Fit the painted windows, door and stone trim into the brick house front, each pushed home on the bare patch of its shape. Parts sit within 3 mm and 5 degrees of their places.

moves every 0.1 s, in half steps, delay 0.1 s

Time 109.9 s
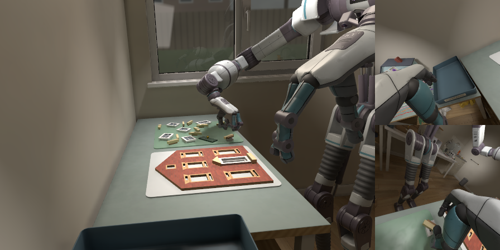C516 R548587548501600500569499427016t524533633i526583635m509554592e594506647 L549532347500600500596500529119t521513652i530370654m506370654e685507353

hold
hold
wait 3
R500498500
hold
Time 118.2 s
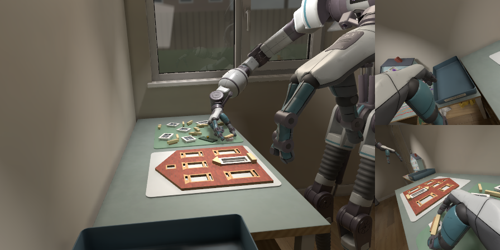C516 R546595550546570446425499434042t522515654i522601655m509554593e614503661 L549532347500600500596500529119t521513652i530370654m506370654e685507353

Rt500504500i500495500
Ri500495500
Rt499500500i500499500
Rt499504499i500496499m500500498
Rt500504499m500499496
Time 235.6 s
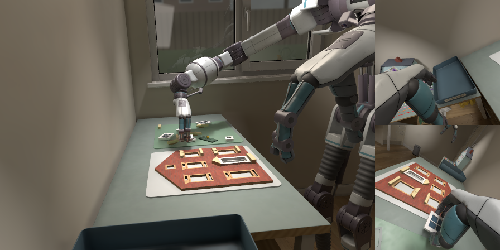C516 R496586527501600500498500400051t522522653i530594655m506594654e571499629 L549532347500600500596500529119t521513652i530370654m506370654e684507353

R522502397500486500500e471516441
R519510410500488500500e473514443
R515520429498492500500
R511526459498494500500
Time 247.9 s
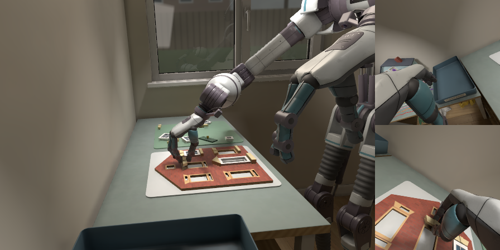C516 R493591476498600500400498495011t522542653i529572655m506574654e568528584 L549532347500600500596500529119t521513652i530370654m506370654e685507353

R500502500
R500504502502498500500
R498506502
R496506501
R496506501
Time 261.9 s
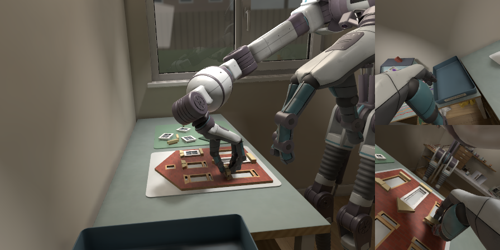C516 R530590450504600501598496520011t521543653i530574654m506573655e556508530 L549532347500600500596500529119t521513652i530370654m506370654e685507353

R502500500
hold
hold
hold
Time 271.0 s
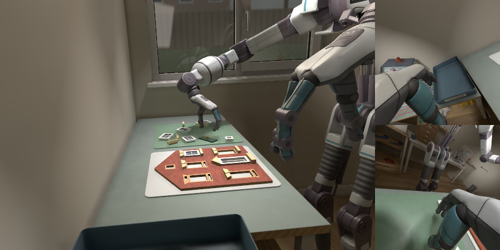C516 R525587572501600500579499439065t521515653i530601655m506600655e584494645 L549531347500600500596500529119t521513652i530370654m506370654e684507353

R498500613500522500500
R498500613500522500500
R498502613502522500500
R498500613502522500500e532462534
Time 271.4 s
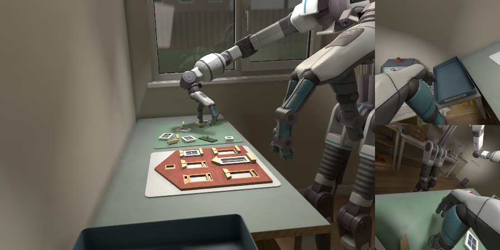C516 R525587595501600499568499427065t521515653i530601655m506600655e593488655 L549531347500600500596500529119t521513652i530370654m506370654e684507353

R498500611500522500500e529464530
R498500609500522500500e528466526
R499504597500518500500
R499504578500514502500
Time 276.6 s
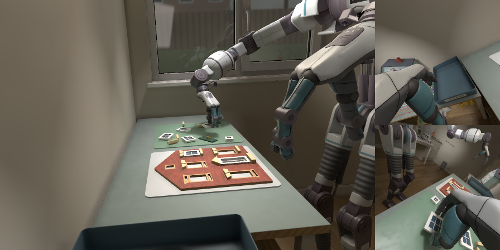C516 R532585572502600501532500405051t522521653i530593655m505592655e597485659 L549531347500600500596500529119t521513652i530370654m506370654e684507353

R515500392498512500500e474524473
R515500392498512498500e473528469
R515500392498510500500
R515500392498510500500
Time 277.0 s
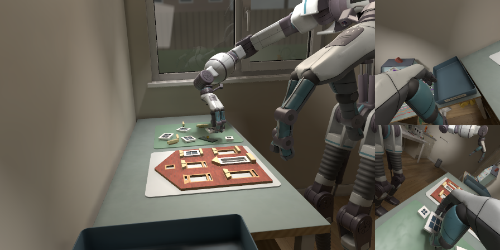C516 R534585552503600500525500403051t522521653i530593655m505592655e593489655 L549531347500600500596500529119t521513652i530370654m506370654e684507353

R515500392500510500500
R515498390500510500500
R515500390500510500500e465534452
R517502392498510500500e464534449
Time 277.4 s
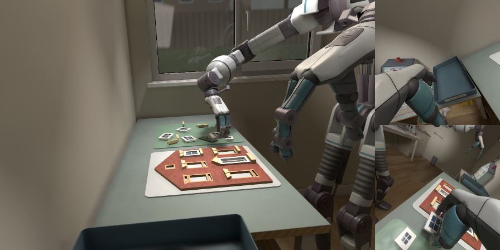C516 R537585530503600501518500402051t522521653i530593655m505592655e587497646 L549531347500600500596500529119t521513652i530370654m506370654e684507353

R513502395498510500500e466534446
R513510409498508500500
R509516428498506500500
R507524459500504500500
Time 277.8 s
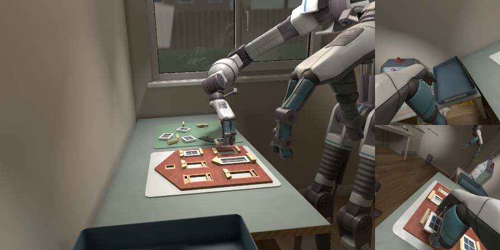C516 R540587510503600500512500401051t522521653i530593655m505592655e579504635 L549531346500600500596500529119t521513652i530370654m506370654e684507353

R504522483
R500514498
hold
hold
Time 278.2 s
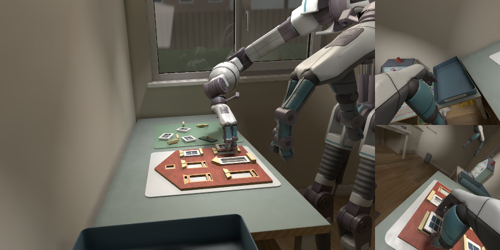C516 R540590506503600501511500401051t522521653i530593655m505592655e578508631 L549531347500600500596500529119t521513652i530370654m506370654e684507353

hold
hold
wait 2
R502502500498500502500
R502504498
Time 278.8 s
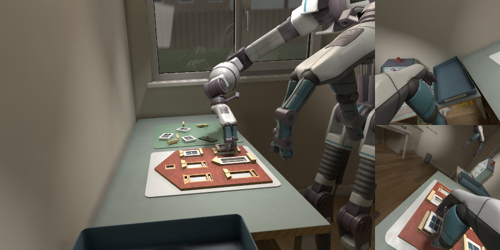C516 R540590506503600500511500401051t522521653i530593655m505592655e578508631 L549531347500600500596500529119t521513652i530370654m506370654e684507353

R502508498498502502500
R500512500
R502514502
R500512500
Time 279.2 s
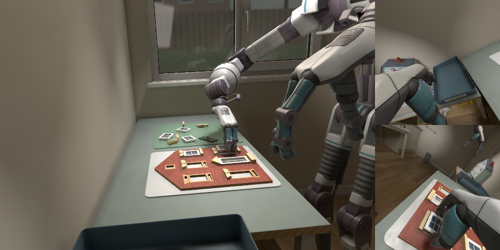C516 R541592506501600499510499400051t522521653i530593655m505592655e579509631 L549531347500600500596500529119t521513652i530370654m506370654e684507353

R500508500
R500506500
R500506500
hold
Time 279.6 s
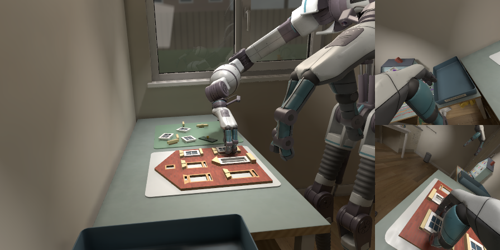C516 R541594506501600499510499400051t521521653i530593655m505592655e579509631 L549531347500600500596500529119t521513652i530370654m506370654e684507353

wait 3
R500500500t500509499i500495499m500496499
R500498500t500502500i500499500m500499500
Rt500499500i500501500m500501500
hold
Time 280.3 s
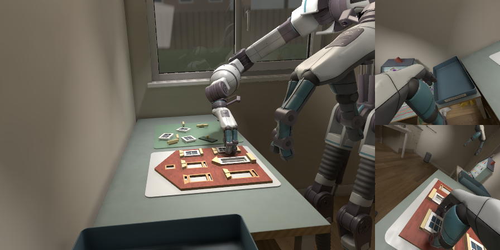C516 R541594506501600500510499400053t521520653i530593655m505593655e579510631 L549531347500600500596500529119t521513652i530370654m506370654e684507353

Rt500499500i500501500m500501500
R500498500i500501500m500501500
R500490500t500497500i500504500m500504500
R500482500t500503500i500498500m500498500
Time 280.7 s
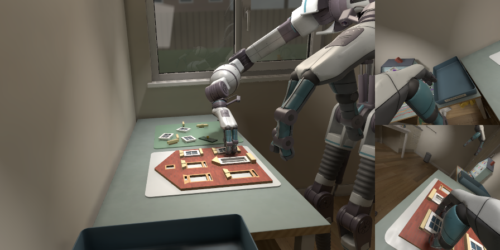C516 R541594506501600499510499400056t521519653i530595655m505594655e579509631 L549531347500600500596500529119t521513652i530370654m506370654e684507353

R500484500t500506500i500495500m500494500
Rt500509500i500495500m500494500
R500500500t500505500i500495500m500494500
R500500500t500505500i500495500
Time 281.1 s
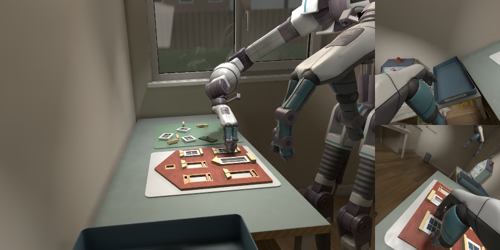C516 R541591506501600499510499400046t521524653i530591655m505590655e579508631 L549531347500600500596500529119t521513652i530370654m506370654e684507353

Rt500500499i500499500m500499500
R500502500t500505499i500497499m500498499
R500506500t500501500i500499500m500499500
R500510500m500499500
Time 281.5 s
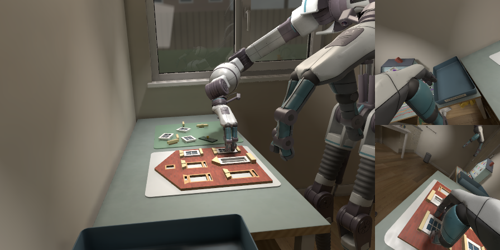C516 R541591506501600499510499400039t522528653i530587654m505587654e579508631 L549531347500600500596500529119t521513652i530370654m506370654e684507353

Rt500504500i500496500m500498500
R500500500t500501500i500499500m501500500
R500488500m500501500
R500478500i500502500
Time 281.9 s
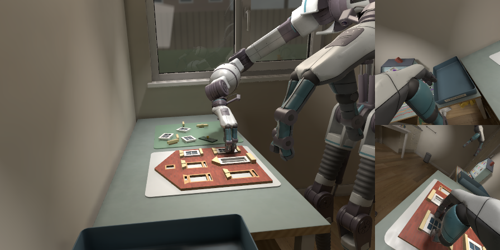C516 R541592506501600499510499400035t522530653i530585654m506586654e579509631 L549531347500600500596500529119t521513652i530370654m506370654e684507353

R500480500
hold
hold
hold
R498492509
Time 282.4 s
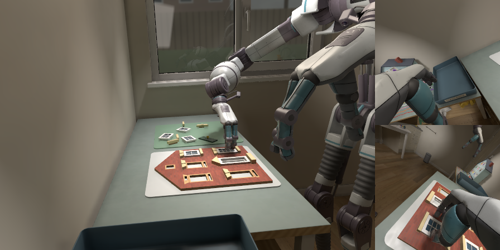C516 R541589506501600499510499400038t521529653i530587654m506587654e579508632 L549531347500600500596500529119t521513652i530370654m506370654e684507353

R497484521t500502500i500499500m500498500
R490486545t500505500i500496500m500495500
R485496569
R480500593500502500500t500504500i500496500m500495500e526460554
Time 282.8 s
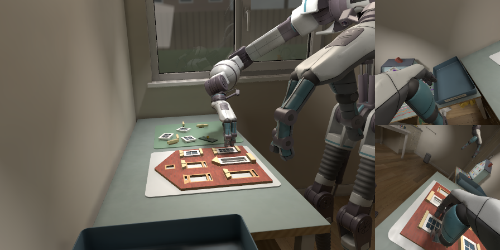C516 R540587510501600499510499400034t522531653i530585654m506585655e580505635 L549531346500600500596500529119t521513652i530370654m506370654e684507353

R478500603t500501500i500499500m500499500
R474500606t500504499i500497499m500498499
R476502606502502500500t500501500i500498500m500499500
R477500608t500502500
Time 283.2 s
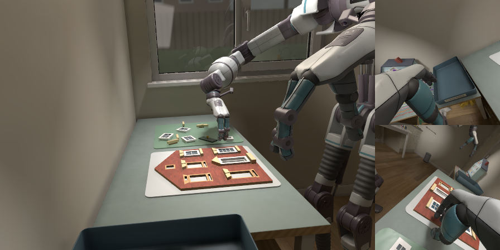C516 R535587530501600499509499400026t522535653i530582654m506581654e587497646 L549531347500600500596500529119t521513652i530370654m506370654e684507353

R477500608t500506499i500496500m500497500
R475500608500502500500t500499500i500501500m501500500
R476502606t500498500i500501500m500501500
R477500608e525462531
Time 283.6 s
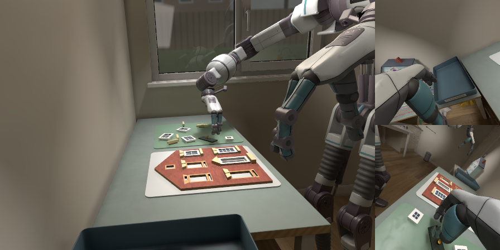C516 R531587552501600499508499400020t522539652i530579654m506579654e594490655 L549531347500600500596500529119t521513652i530370654m506370654e684507353

R476500606e522464526
R475500608502502500500e522468524
R474500606e521474520
R477504608502502500500 L500502500500500500500
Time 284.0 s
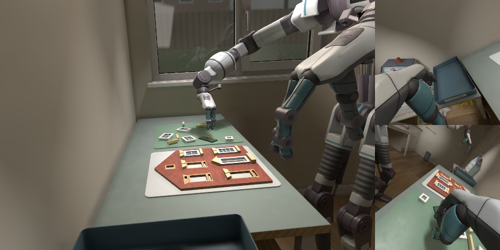C516 R526587574501600499507499400025t522535653i530580654m506581654e600483661 L549530347500600500596500529119t521513652i530370654m506370654e684507353

R474500606500502500500
R476500606
R478502605502502500500
R480502593
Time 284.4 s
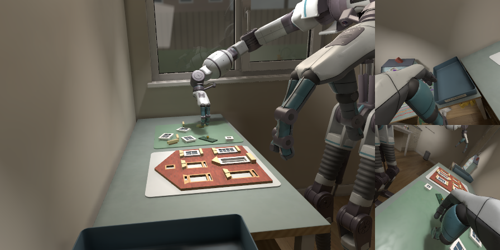C516 R521587596501600499506499400025t522535653i530580654m506581654e603479664 L549531347499600500596500529119t521513652i530370654m506370654e684507353

R483506573 L500500500
R490512547
R493512526
R498510509
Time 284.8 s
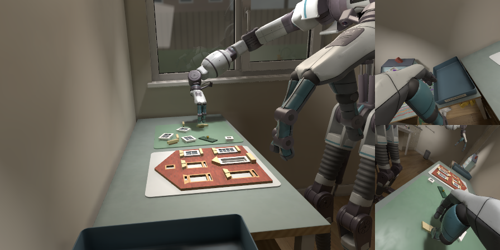C516 R518588611501600499505499400025t522535653i530580654m506581654e605479665 L549531347499600500596500529119t521513652i530370654m506370654e684507353

hold
hold
hold
hold
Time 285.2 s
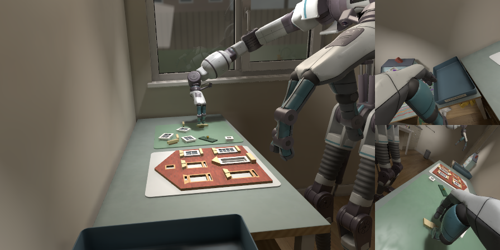C516 R518589613501600500505500400025t522535653i530580654m506581654e604479665 L549531347500600500596500529119t521513652i530370654m506370654e684507353

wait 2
R500506500
R500514500
R500522500
R500524500i500499500m500498500
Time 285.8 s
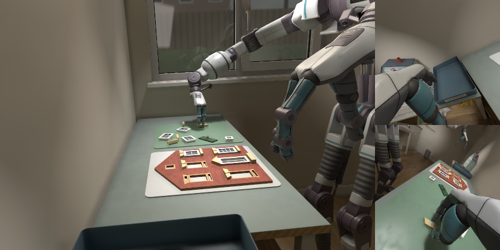C516 R518591612501600500505500400025t522535653i530580654m506581654e604480664 L549531347500600500596500529119t521513652i530370654m506370654e684507353

R500520500t500503500i500496500m500495500
R500514500
R500508500t500503500i500496500m500495500
Rt500503500i500496500m500495500e496496499
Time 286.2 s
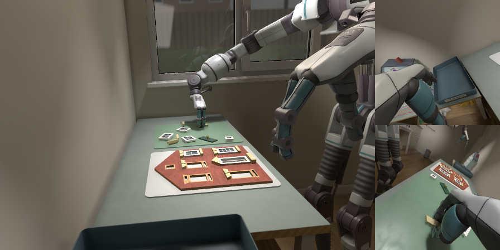C516 R518595613501600500505500400019t522538653i530577654m506576654e603482663 L549531347500600500596500529119t521513652i530370654m506370654e684507353

Ri500496500m500495500
Rt499503500i500496500m500495500
Rt499499500i500501500m500499500
Rt500506499i500497499m500499499
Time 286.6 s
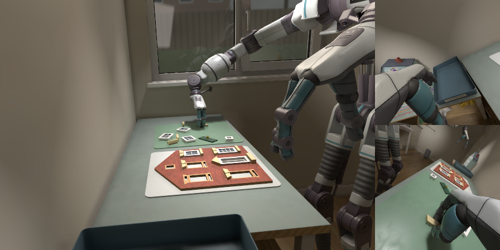C516 R518595612501600500505500400014t522539653i530573655m506571655e603482663 L549531347500600500596500529119t521513652i530370654m506370654e684507353

Rt501513497i500493498m500497498
Rt502517495i500489496m501495497
Rm501494497
Rt501516495i499488496m501493497
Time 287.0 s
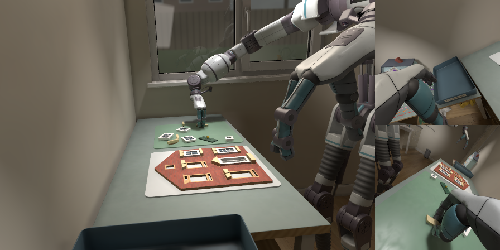C516 R518595613501600500505500400011t522541653i530573654m506572654e603482663 L549531347500600500596500529119t521513652i530370654m506370654e684507353

R500498500i499489497
R500484500
R499466496
R497452478500506500500
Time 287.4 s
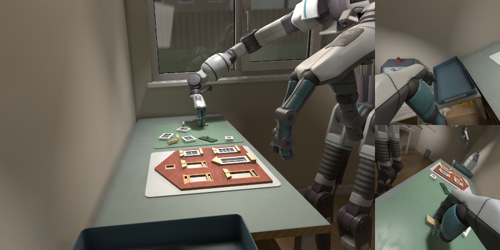C516 R518593612501600500505500400011t522541653i529572655m506571654e603481664 L549531347500600500596500529119t521513652i530370654m506370654e684507353

R494450454498512500500
R491464422498520500500
R488484398500526500500
R485496387500530498500
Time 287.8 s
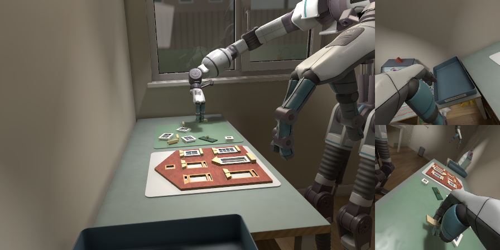C516 R516585601501600499495499400011t522541653i529572655m506571654e604477665 L549531347500600500596500529119t521513652i530370654m506370654e684507353

R483498385498530500500
R485498387498530500500e478516482
R487500386498530502500e473516479
R485498387498530502500e468520474
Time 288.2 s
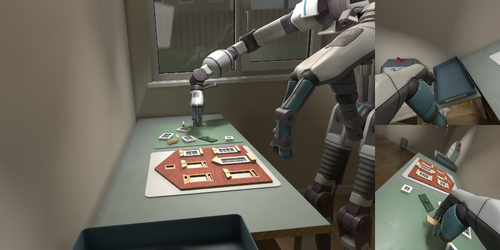C516 R513585578501600500474500404011t522541653i529572655m506571654e600481662 L549531347500600500596500529119t521513652i530370654m506370654e684507353

R485502387498530502500
R485500385498528500500
R487500386498528500500
R487500386498530502500
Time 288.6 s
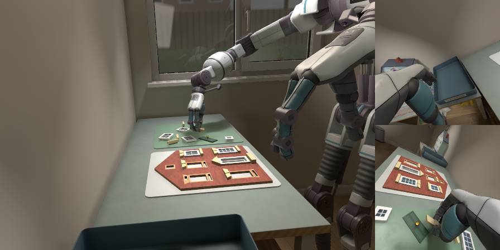C516 R510585555501600499454500411011t522541653i529572655m506571654e593487656 L549531347500600500596500529119t521513652i530370654m506370654e684507353

R485500387498530502500
R485500387498530502500
R485500387500530502500
R485500387500530502500
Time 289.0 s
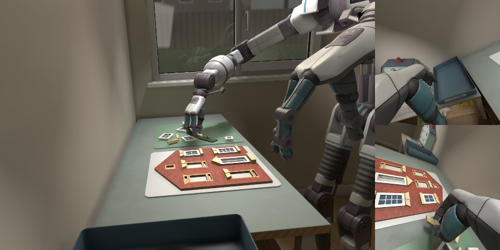C516 R506585532500600498437498423011t522541653i529572655m506571654e585497646 L549531347500600500596500529119t521513652i530370654m506370654e684507353

R485500387500530502500e465566418
R484502389500530502500e466564411
R485500387500530502500t502517495i500489496m500494498e468564403
R485502387500530500500e471566396
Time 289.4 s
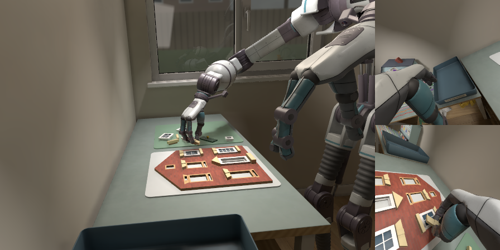C516 R503584509499600498422498437011t522541653i529572655m506571654e578510629 L549531347500600500596500529119t521513652i530370654m506370654e684507353

R485502387502530502500e471560388
R485504387502530502500e474554383
R485502387502530502500e477548376
R485502387500530502500e480542373
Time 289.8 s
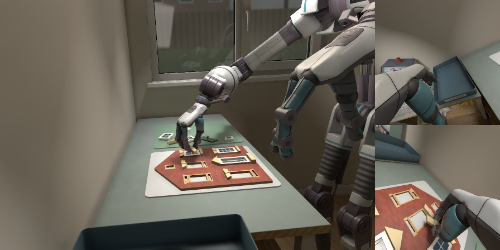C516 R500584485499600498411498455011t522541653i530572655m506571655e572522607 L549531347500600500596500529119t521513652i530370654m506370654e684507353

R485504388500530502500e483536369
R485502387502530502500e486528364
R484504391502530502500e488520363
R487516405502526502500e495514378
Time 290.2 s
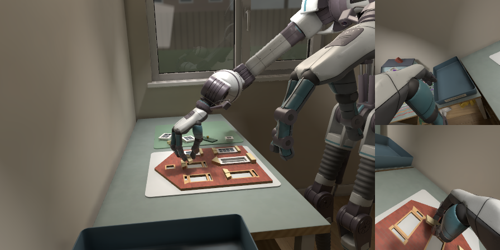C516 R496584462498600499403498475011t522541653i530572655m506571655e568529581 L549531347500600500596500529119t521513652i530370654m506370654e684507353

R492526428502520502500
R495526458500512502500
R498526484500506500500
R500520500
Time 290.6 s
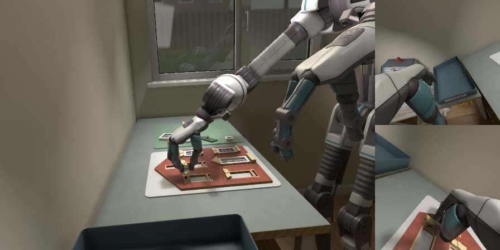C516 R495588449498600500401498487011t522541653i530572655m506571655e568531561 L549531346500600500596500529119t521513652i530370654m506370654e684507353

hold
hold
hold
hold
